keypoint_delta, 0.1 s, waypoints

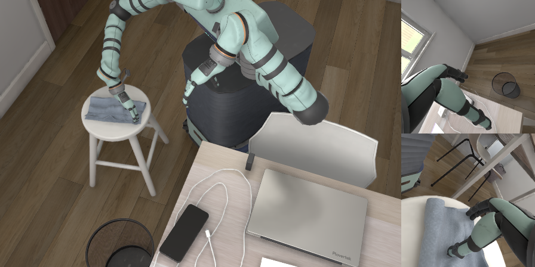R -287 1384 1020, 2 100 -3, 59 -3 -81, 67, tips 13 -3 104, 18 77 106, 3 77 105. L 2 837 684, 0 100 0, 81 0 59, 81, tips 13 10 103, 18 -89 104, 3 -90 105. Camera 1846, 0 83 55, 100 0 0

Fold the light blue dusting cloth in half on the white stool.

R501501499494502510508500488t501487497i500504500m500505500 L499500500
